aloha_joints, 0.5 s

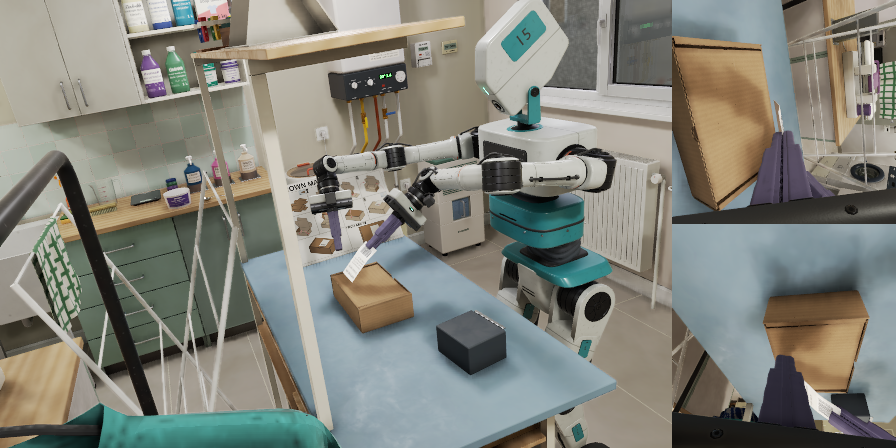R joints 86 27 -72 53 104 -78 -51, 650 -122 159, 15 55 -82, -96 27 0, 0. L joints 103 10 -104 103 44 -81 12, 582 -20 179, 82 -1 -57, 57 0 82, 0. Torso joints 387. Base. Camera 1044 1246 773, -26 -90 -36, -93 33 -15
[1.800, 0.169, -1.820, 1.791, 0.773, -1.418, 0.203, 0.00, 1.500, 0.477, -1.251, 0.925, 1.815, -1.368, -0.888, 0.00, 0.387, 0.000, 0.000, 0.000]

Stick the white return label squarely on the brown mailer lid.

[1.703, 0.141, -1.903, 1.837, 0.649, -1.446, 0.326, 0.00, 1.501, 0.478, -1.251, 0.927, 1.816, -1.368, -0.887, 0.00, 0.387, 0.000, 0.000, 0.000]
